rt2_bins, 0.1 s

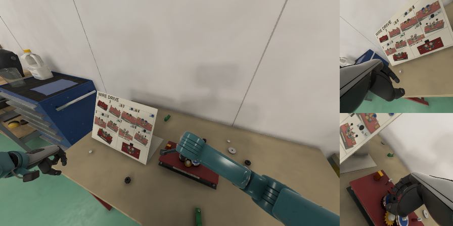R 457 -109 103, 0 -1 -100, 96 -27 0, 32, tips 16 23 124, 24 70 125, 6 70 125. L 407 371 163, 0 0 -100, -100 0 0, 9, tips 15 -30 124, 15 -64 125, 6 -43 74. Base. Camera 131 -9 600, 79 -9 -61, -11 -99 0

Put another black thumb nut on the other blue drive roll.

0 128 128 128 128 128 128 174 126 129 128 128 128 128 128 128 128 128 128 128 128 128 128 232 128 128 128 128 128 128 128 128 128 128 128 128
